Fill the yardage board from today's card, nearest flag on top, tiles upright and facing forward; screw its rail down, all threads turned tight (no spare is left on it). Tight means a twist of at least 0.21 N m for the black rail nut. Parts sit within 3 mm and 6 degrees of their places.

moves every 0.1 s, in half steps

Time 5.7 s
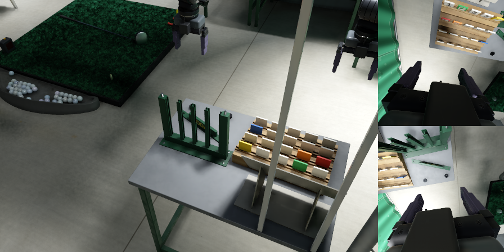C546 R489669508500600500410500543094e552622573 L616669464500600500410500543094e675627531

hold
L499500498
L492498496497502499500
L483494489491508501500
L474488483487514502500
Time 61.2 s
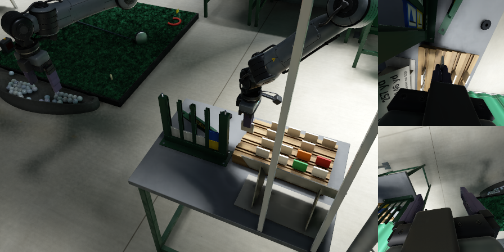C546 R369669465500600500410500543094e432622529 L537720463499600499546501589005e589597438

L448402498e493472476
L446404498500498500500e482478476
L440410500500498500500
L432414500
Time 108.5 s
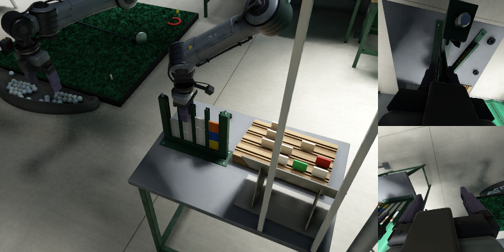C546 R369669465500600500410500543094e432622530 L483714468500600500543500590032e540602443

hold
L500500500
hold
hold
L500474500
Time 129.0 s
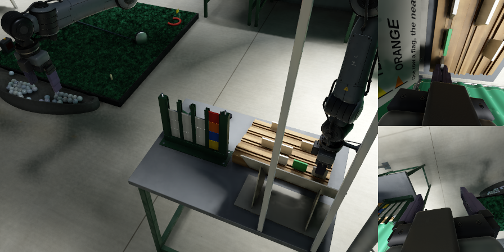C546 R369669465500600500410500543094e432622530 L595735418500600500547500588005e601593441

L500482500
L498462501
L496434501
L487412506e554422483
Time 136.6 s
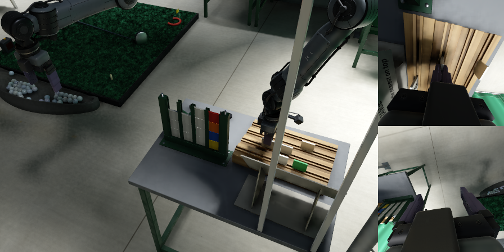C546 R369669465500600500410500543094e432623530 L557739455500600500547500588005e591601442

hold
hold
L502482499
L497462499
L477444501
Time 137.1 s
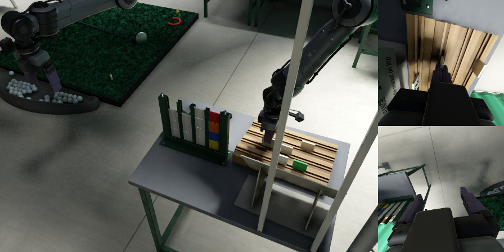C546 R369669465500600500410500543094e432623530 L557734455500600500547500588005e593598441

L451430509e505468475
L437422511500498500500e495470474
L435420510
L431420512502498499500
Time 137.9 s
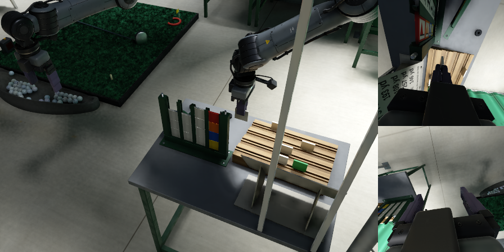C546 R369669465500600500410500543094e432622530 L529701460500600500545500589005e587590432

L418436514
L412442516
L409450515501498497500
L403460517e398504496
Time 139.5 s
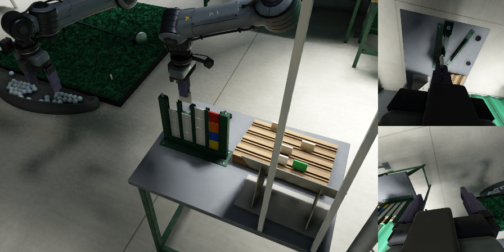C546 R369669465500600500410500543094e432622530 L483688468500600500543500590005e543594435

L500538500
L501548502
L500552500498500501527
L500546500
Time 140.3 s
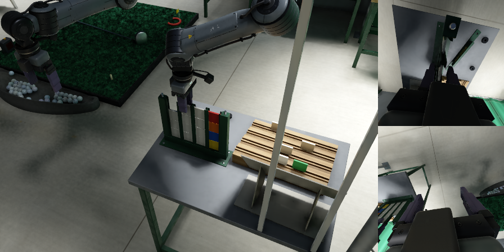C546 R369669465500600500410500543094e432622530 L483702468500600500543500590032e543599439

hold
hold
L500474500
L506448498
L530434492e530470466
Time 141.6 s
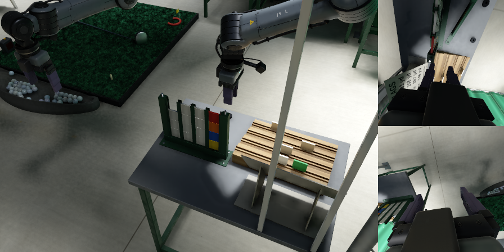C546 R369669465500600500410500543094e432623530 L524687458500600500544500590032e585586428

L599546479
L596554479
L591558478
L589564479500502500500e549492523
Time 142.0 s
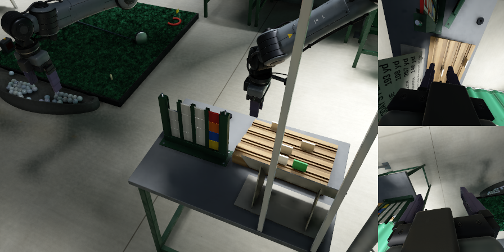C546 R369669465500600500410500543094e432623529 L545699454500600500545500589032e603583434

L583570480e532498519
L579576481e521510520
L574580484e508520519
L565582485500502500500
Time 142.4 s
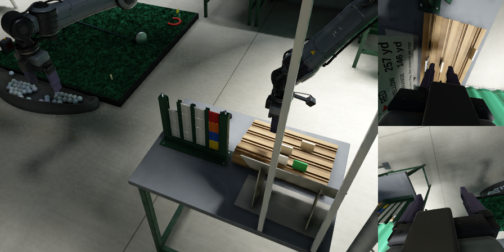C546 R369669465500600500410500543094e432622530 L563716450500600500546500589032e607585438

L556580487
L540564492
L526542495
L511520495
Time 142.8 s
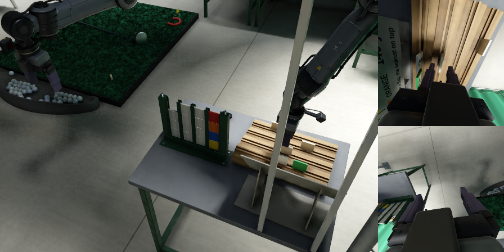C546 R369669465500600500410500543094e432622530 L572730448500600501547500588032e605591442

hold
hold
hold
L501520502
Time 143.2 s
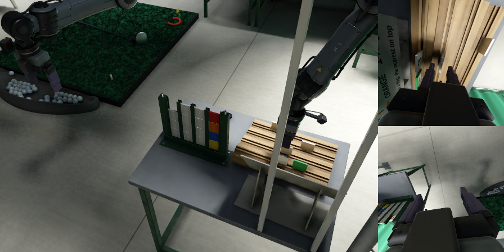C546 R369669465500600500410500543094e432622530 L572731447500600500547500588032e605592442

L499540503500500500468
L498540504
L500528500
hold
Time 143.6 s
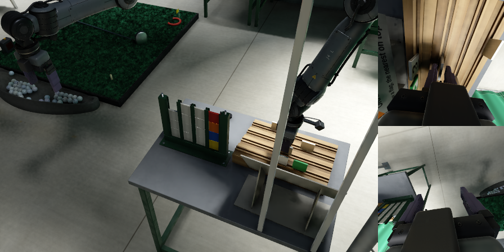C546 R369669465500600500410500543094e432622530 L573738448500600500547500588014e600597444

L500504500
hold
hold
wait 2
L498484501
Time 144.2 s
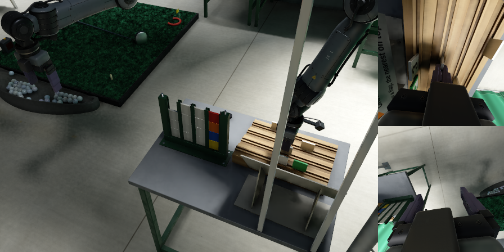C546 R369669465500600500410500543094e432622530 L572739447500600500547500588005e600598444

L494464502
L474444505e517464479
L448432513
L430428518
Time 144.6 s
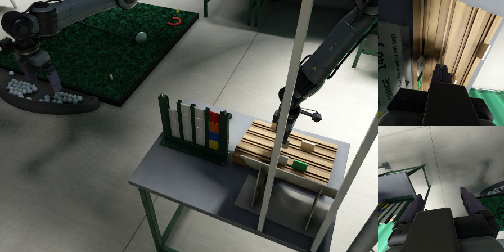C546 R369669465500600500410500543094e432622530 L566727449500600500547500588005e603591440

L424428520500498500500
L420432520
L417436520e472494480
L414438522e461500478
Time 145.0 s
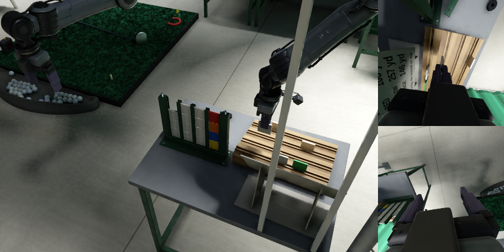C546 R369669465500600500410500543094e432622530 L549712454500600500546500589005e601588437

L413440522500498500500e452506479
L410444524
L409448522
L409452525
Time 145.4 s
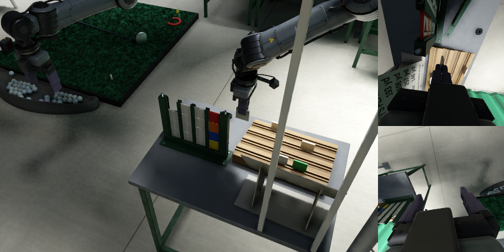C546 R369669465500600500410500543094e432623530 L530699459499600500545500589005e590590433

L409454525499498498500
L406456525e404514490
L403458524e399510493
L401464525502498499500e399510500
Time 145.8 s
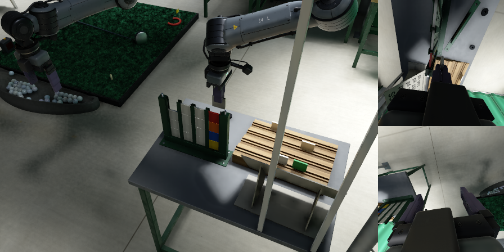C546 R369669465500600500410500543094e432622530 L509690464500600499544501590005e570593431

L400470526e395506505
L400474526e384486503
L400482526e377468503
L400494523e386476516
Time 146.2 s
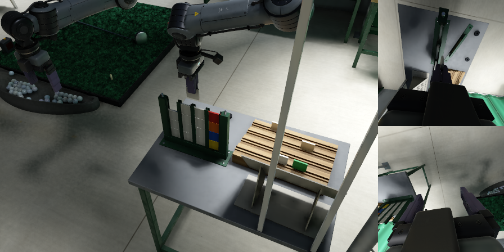C546 R369669465500600500410500543094e432622530 L487684470500600500544500590005e545591432

L407504523500498500500e409496532
L431510520e439504531
L457512512
L482510505
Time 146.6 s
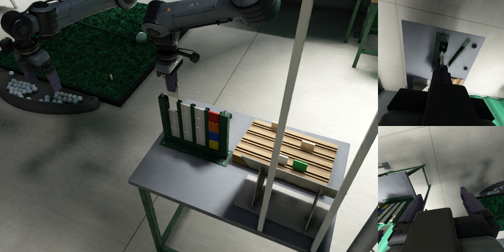C546 R369669465500600500410500543094e432622530 L472686474501600500543500590005e530590438

hold
hold
hold
L499504498
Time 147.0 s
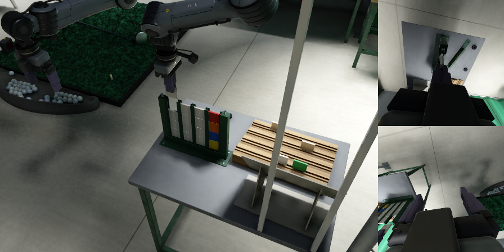C546 R369669465500600500410500543094e432622530 L471686474500600500543500590005e529591439

L499512498501500502500
L500526500
L502538499
L500546500
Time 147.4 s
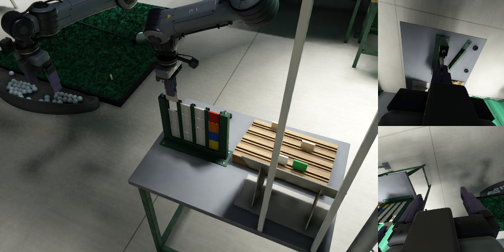C546 R369669465500600500410500543094e432622530 L471692474500600501543500590005e530593440

L500552500500500500527
L500546500
L500534500
L500518500498500501500
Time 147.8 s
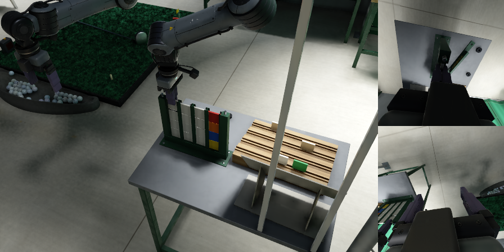C546 R369669465500600500410500543094e432622530 L471702474500600501543499590007e529597444

hold
hold
hold
hold
hold
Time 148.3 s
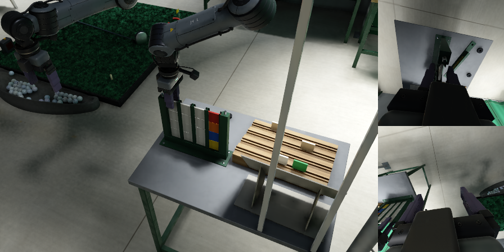C546 R369669465500600500410500543094e432622530 L471702474499600500543500590032e529597444

L500474500
L502450503
L523452520500506500500e510482479
L547470541499512498500
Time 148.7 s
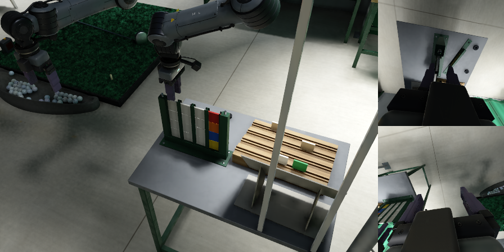C546 R369669465500600500410500543094e432622529 L474694477499600500545500589032e531594441

L565506550501516497500
L570538547502516499500
L571562537500516500500
L563574525500516500500
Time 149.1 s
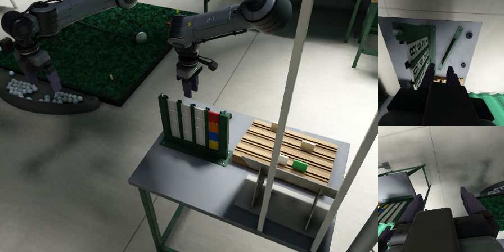C546 R369669465500600500410500543094e432622530 L489703486500600500556500583032e538599441

L555582514500516500500
L548586504500516500500e518522512
L544592494500516500500e508520516
L537592490501516502500e518530527
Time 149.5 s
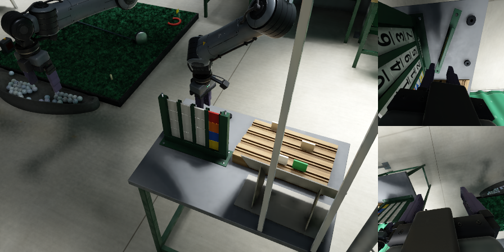C546 R369669465500600500410500543094e432623530 L500723486500600500566500575032e542604445

L531590489501514502500e524536537
L528584488500514500500e523540542
L519562492500510500500e513530534
L511540495498506501500
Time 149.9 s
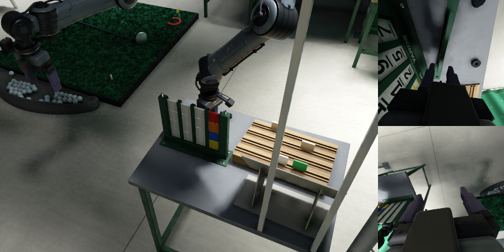C546 R369669465500600500410500543094e432623530 L505739485500600500572500569032e546612453

L502518496
hold
L500500500
hold
L499502503
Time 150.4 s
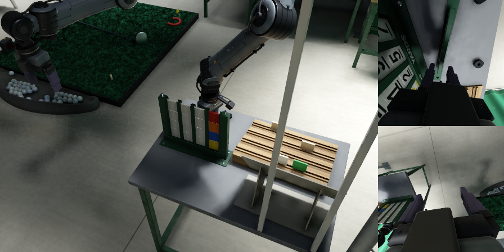C546 R369669465500600500410500543094e432622530 L505740484500600499573500569032e546613454

L487514513
L476530526
L470540534
L471544532502500499468
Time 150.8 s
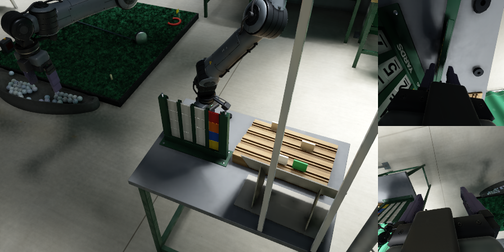C546 R369669465500600500410500543094e432622530 L501746489500600500573500569032e541616463

L480534521
L489518509
L498508501498500501500
hold
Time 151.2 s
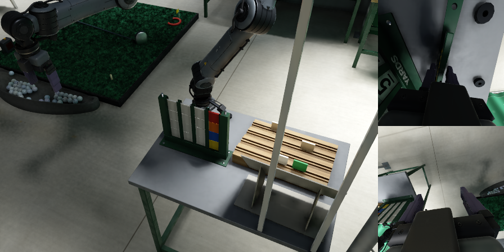C546 R369669465500600500410500543094e432622530 L498751492500600500572500569021e537619472

hold
hold
hold
hold
L500482500
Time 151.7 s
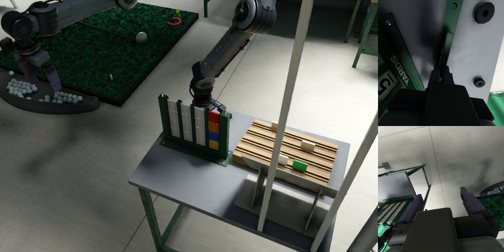C546 R369669465500600500410500543094e432622530 L498751492500600500573500569012e537619472

L499462498
L499432488500494500500
L496406483502488499500
L496392479502486499500
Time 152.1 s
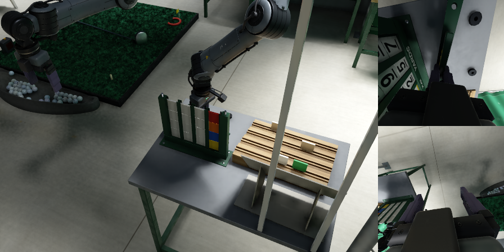C546 R369669465500600500410500543094e432622530 L498734489500600500568500573012e543614458

L494390480500484500500
L496390483500484500500
L498390482500484500500e529470454
L497390478500484500500e520468458
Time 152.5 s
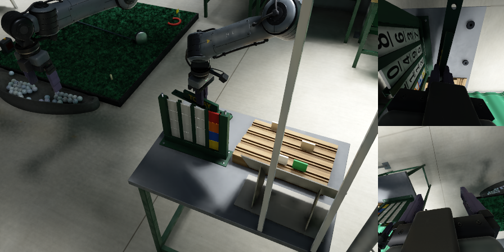C546 R369669465500600500410500543094e432622530 L497710485500600500559500581012e551608445

L494392473502484499500e514470464
L489394466502484499500e507470467
L486402454500486500500e492454460
L480426434500486500500e476432446
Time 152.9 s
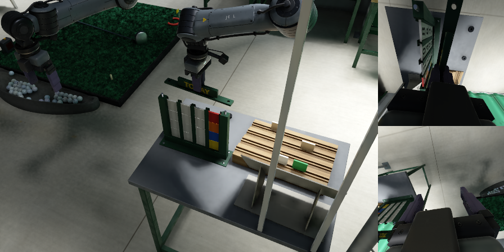C546 R369669465500600500410500543094e432622530 L494688477499600500550501587012e553600437

L474454421501486497500e475432452
L478488438501488497500e486462476
L486512464500492500500e497490495
L496516486e502500499
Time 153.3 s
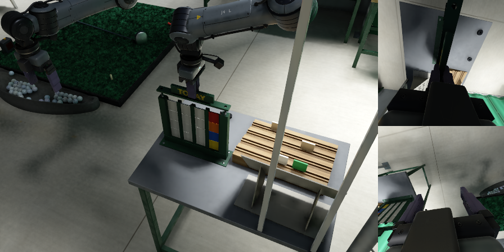C546 R369669465500600500410500543094e432622530 L490686465500600500543500590012e550591431

hold
L499498498
hold
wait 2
L500504500
